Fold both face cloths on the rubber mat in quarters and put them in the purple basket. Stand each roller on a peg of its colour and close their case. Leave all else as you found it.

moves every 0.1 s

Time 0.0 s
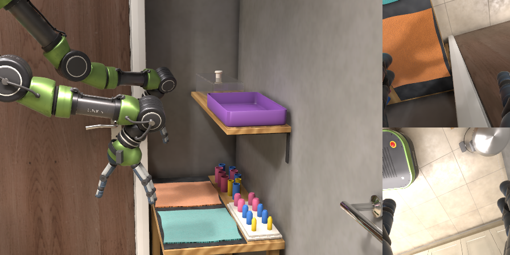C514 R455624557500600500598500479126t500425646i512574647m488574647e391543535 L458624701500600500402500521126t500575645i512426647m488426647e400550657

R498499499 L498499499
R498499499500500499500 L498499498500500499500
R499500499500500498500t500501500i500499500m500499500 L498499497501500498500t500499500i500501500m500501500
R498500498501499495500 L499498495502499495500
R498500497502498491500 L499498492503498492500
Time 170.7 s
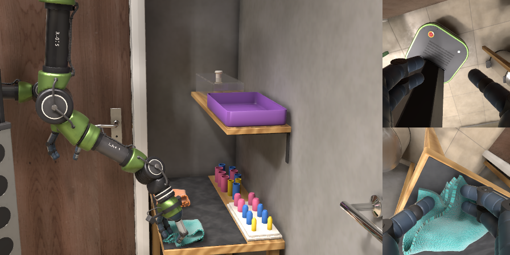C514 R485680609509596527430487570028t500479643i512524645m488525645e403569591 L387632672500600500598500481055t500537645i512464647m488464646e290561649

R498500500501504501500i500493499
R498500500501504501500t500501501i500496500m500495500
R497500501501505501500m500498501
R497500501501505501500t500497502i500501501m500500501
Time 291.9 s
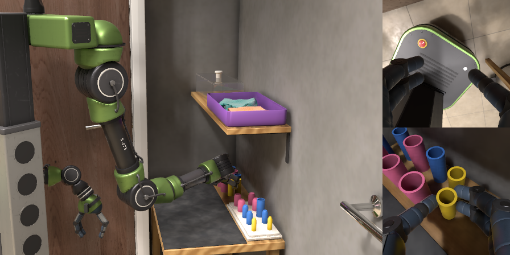C514 R538673711547559565581500441019t500482646i512518647m488519647e456644613 L406710676500600500598500481055t500537645i512464647m488464646e308638652

Rt500508496i500495498m500494497
Rt500510496i500493497m500492497
hold
hold
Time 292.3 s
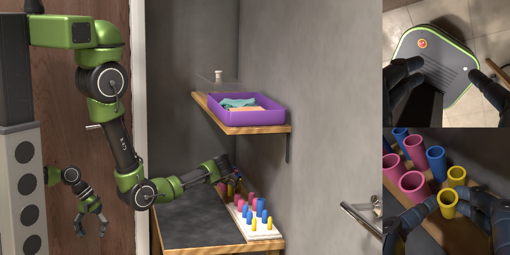C514 R538673710547559565581500441017t500484645i512518646m488519647e456644613 L406710676500600500598500481055t500537645i512464647m488464646e308638652

R500496500i500494498
R500492500499500500500
R500484500497500500500
R500477499496500501500
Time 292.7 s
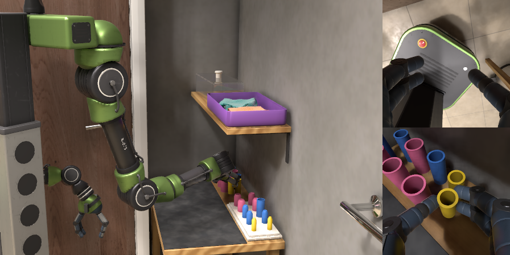C514 R538670711547560564581499441017t500484645i512518646m488519647e457644614 L406710676500600500598500481055t500537645i512464647m488464646e308638652

R501470494495502500500
R502466488496505500500
R504467478497508500500
R505471469499510500500
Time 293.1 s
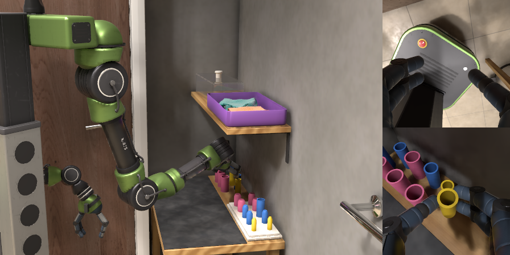C514 R539659706550563559577497437017t500484645i512518646m488519647e457644614 L406710676500600500598500481055t500537645i512464647m488464646e308638652

R506476463501512500500
R507481459501512500500
R508485458501513500500
R508489457501513500500
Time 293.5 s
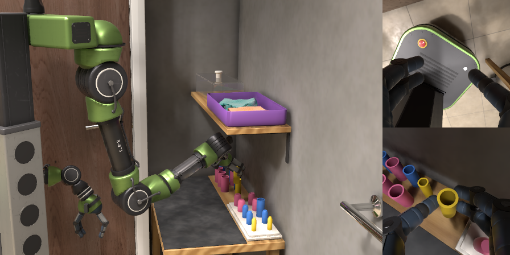C514 R542653692558563551567498426017t500484645i512518646m488519647e452645608 L406710676500600500598500481055t500537645i512464647m488464646e308638652

R508492457501514500500
R509493457501514499500
R509494456500515499500
R509495456500514499500
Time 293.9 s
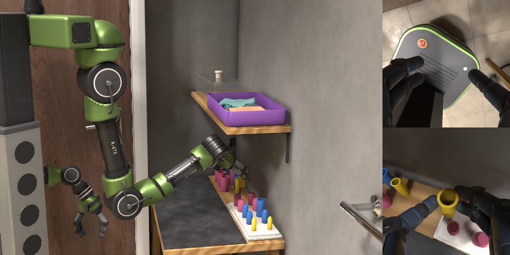C514 R545651677566562541554498416017t500484645i512518646m488519647e447647604 L406710676500600500598500481055t500537645i512464647m488464646e308638652

R510496457500514499500
R510497457500514500500
R511498457500514500500
R511499457499514501500
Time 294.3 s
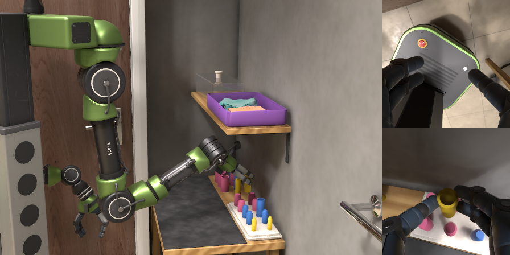C514 R549650662572562530540498408017t500484645i512518646m488519647e442647600 L406710676500600500598500481055t500537645i512464647m488464646e308638652

R513499457499515501500
R514499458500515501500
R516500458500514500500
R517500459500514500500
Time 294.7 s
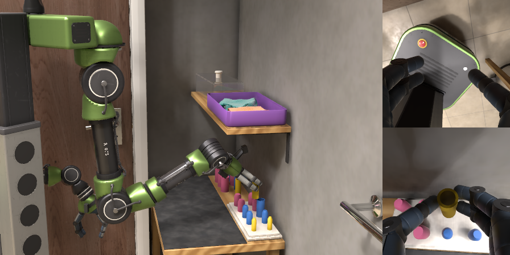C514 R554650647575563518524499403017t500484645i512518646m488519647e440648599 L406710676500600500598500481055t500537645i512464647m488464646e308638652

R517500459499514500500
R517500459499514500500
R515500461500513499500
R513502464500512499500
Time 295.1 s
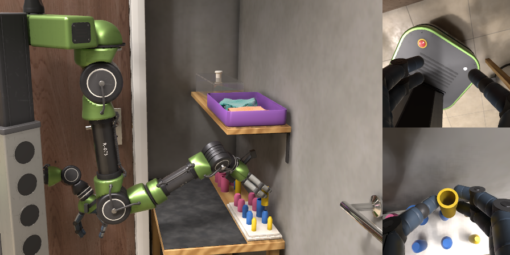C514 R560651633577563506509498400017t500484645i512518646m488519647e440647599 L406710676500600500598500481055t500537645i512464647m488464646e308638652

R510506471500510499500
R507509478500508499500
R504510486
R502508491500503500500
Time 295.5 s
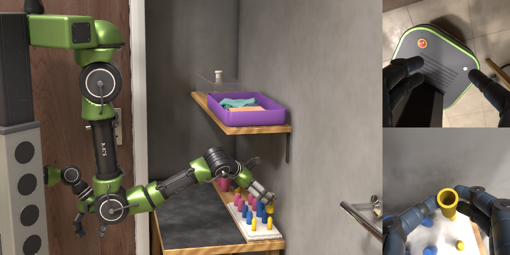C514 R563654625578562499500498400017t500484645i512518646m488519647e439648598 L406710676500600500598500481055t500537645i512464647m488464646e308638652

R500504495499502500500
hold
hold
Rt500508497m500491497
hold
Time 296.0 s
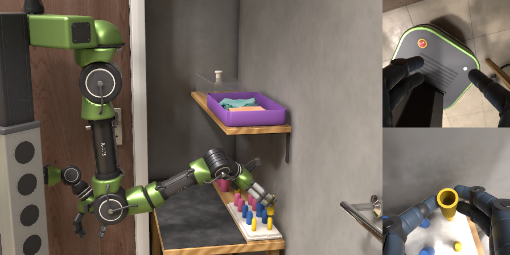C514 R563654625578562497499498400017t500484645i512517646m488519647e438648598 L406710676500600500598500481055t500537645i512464647m488464646e308638652

hold
R500502500
R500504500500500501500
R500508500500500502500
R500512500500500503500
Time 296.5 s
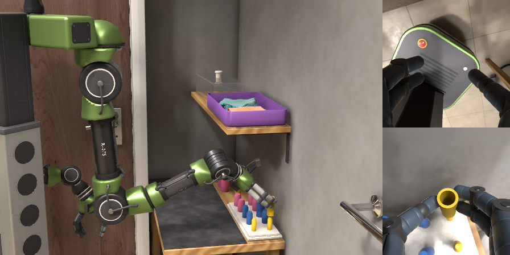C514 R563656625577563497499498400017t500484645i512517646m488519647e439648598 L406710676500600500598500481055t500537645i512464647m488464646e308638652

R499515500
R499517500
R499517500
R499517499
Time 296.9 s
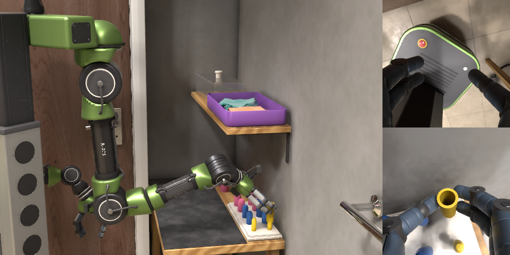C514 R563661625576565497499498400017t500484645i512517646m488519647e438648598 L406710676500600500598500481055t500537645i512464647m488464646e308638652

R499515499
R499514499
R500510500
R500506500
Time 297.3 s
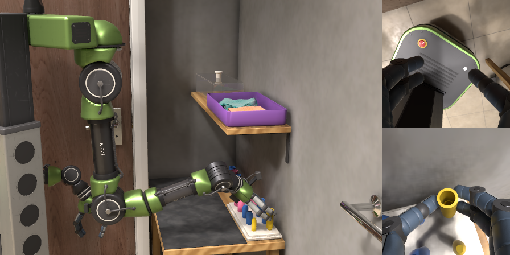C514 R563666625576565497499497400017t500484645i512517646m488519647e437648598 L406710676500600500598500481055t500537645i512464647m488464646e308638652

R500503500
R499501500
hold
hold
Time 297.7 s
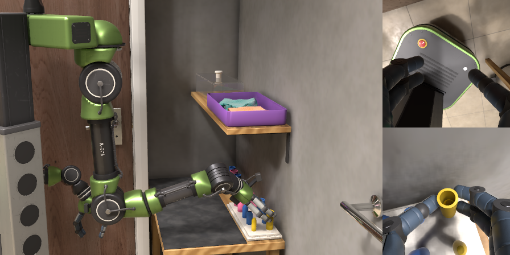C514 R563667625576565497499498400017t500484645i512517646m488519647e436648598 L406710676500600500598500481055t500537645i512464647m488464646e308638652

hold
Rt500504499i500497499m500496499
Rt500499500i500499500m500499500
Rt500499500i500502500m500502500
